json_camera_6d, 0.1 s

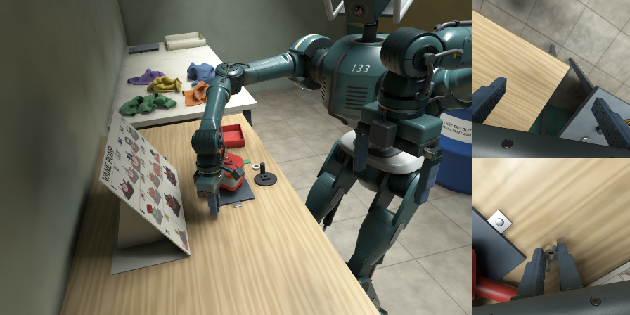R -60 140 964, 7 86 51, -23 51 -83, 17. L 257 36 577, 8 87 49, 50 39 -77, 110. Base. Camera 624, -8 -87 -49
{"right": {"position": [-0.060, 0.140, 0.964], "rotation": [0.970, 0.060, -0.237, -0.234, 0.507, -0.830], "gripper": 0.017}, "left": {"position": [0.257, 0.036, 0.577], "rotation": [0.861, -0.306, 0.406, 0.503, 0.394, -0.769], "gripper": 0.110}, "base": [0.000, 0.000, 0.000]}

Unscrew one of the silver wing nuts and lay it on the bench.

{"right": {"position": [-0.061, 0.156, 0.970], "rotation": [0.970, 0.064, -0.235, -0.234, 0.502, -0.833], "gripper": 0.009}, "left": {"position": [0.257, 0.036, 0.577], "rotation": [0.861, -0.307, 0.406, 0.503, 0.394, -0.769], "gripper": 0.110}, "base": [0.000, 0.000, 0.000]}
